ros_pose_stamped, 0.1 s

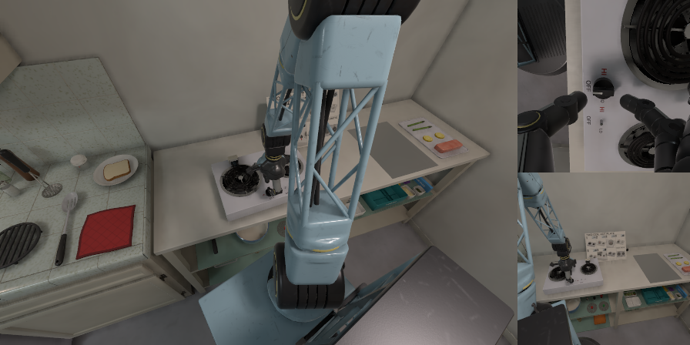R 423 -175 128, 3 0 -100, 97 -22 3, 45, tips 0 -35 175, 30 113 166, 0 33 178, -30 110 168. Camera 4 161 841, 54 -36 -76, -55 -83 0
pose: {position: {x: 0.4232, y: -0.1754, z: 0.1284}, orientation: {x: 0.782, y: 0.623, z: 0.011, w: 0.009}}
gripper: {position: 0.0446}
thumb: {thumb_x: 0.0000, thumb_y: -0.0350, thumb_z: 0.1755}
index: {index_x: 0.0303, index_y: 0.1129, index_z: 0.1661}
middle: {middle_x: 0.0000, middle_y: 0.0329, middle_z: 0.1777}
ring: {ring_x: -0.0303, ring_y: 0.1100, ring_z: 0.1681}

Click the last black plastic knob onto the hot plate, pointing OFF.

pose: {position: {x: 0.4231, y: -0.1755, z: 0.1285}, orientation: {x: 0.782, y: 0.623, z: 0.010, w: 0.008}}
gripper: {position: 0.0459}
thumb: {thumb_x: 0.0000, thumb_y: -0.0359, thumb_z: 0.1754}
index: {index_x: 0.0303, index_y: 0.1239, index_z: 0.1581}
middle: {middle_x: 0.0000, middle_y: 0.0334, middle_z: 0.1776}
ring: {ring_x: -0.0303, ring_y: 0.1230, ring_z: 0.1581}
